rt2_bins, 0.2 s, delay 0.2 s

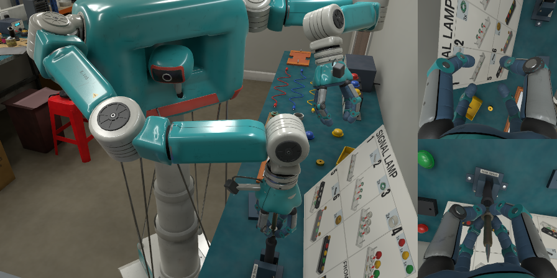R 522 -9 966, 0 0 -100, -19 98 0, 11, tips 0 -12 123, 13 0 122, 0 12 123, -12 0 123. L 432 235 1106, 46 -6 -88, 10 -99 12, 50, tips 0 31 123, 32 0 124, 0 -32 123, -32 0 123. Base. Camera 871 -360 1489, -73 42 -54, 51 86 -1

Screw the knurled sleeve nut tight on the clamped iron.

0 128 128 128 128 128 124 255 128 128 128 128 128 128 128 128 128 128 128 128 128 128 128 128 128 128 155 128 128 128 128 128 128 128 128 128 128 128 128 128 128 128
